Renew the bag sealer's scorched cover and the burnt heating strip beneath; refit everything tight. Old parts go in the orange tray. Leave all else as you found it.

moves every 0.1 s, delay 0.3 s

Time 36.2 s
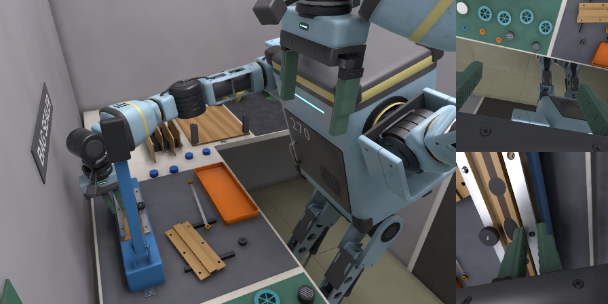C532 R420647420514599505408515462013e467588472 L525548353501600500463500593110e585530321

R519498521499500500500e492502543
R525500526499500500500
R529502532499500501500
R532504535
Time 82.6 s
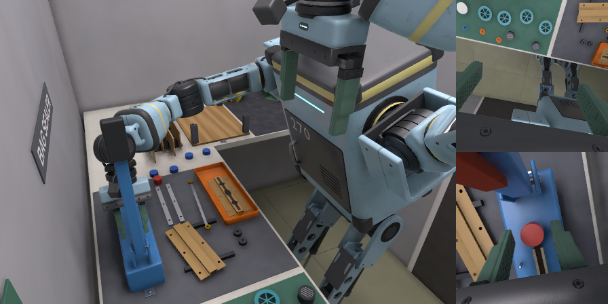C532 R439644394513594469407500462043e465593480 L525548353501600500463500593110e585530321

R500506501499500500500
R501512501499500501500e499503503
R501515500
R500513500
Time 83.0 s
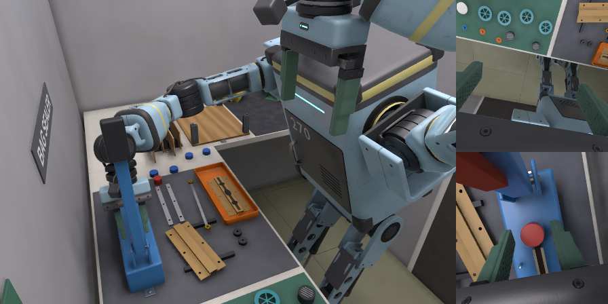C532 R440644394513594468407500462043e465594481 L525548353501600500463500593110e585530321

R500508500
R500503500
hold
R500500500500500500460
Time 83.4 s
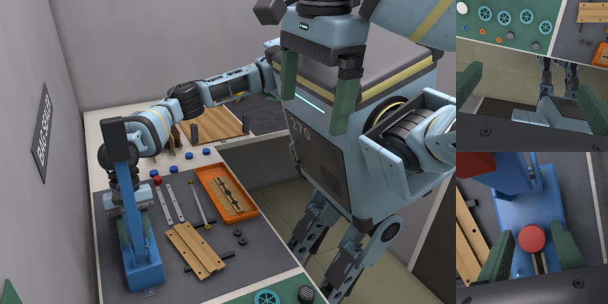C532 R440650394512594468407499462043e465596481 L525548353501600500463500593110e585530321

R500500500500500500460
R500500500500500500460
hold
hold
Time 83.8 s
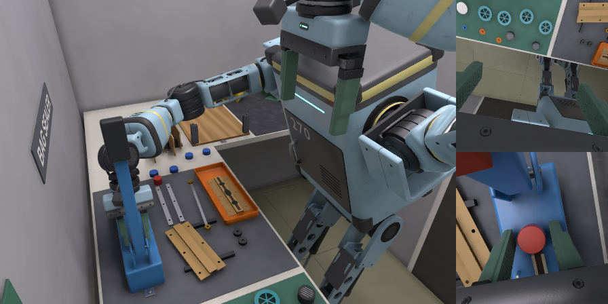C532 R440651394512594468407499462033e465596481 L525548353501600500463500593110e585530321

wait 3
R500497500
R500494500
R500490500
R500491500
R500493500
R500493500
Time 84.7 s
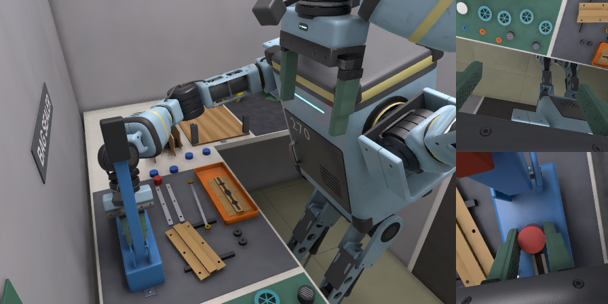C532 R440649394512594468407499462028e465596481 L525548353501600500463500593110e585530321

hold
hold
R500500500
hold
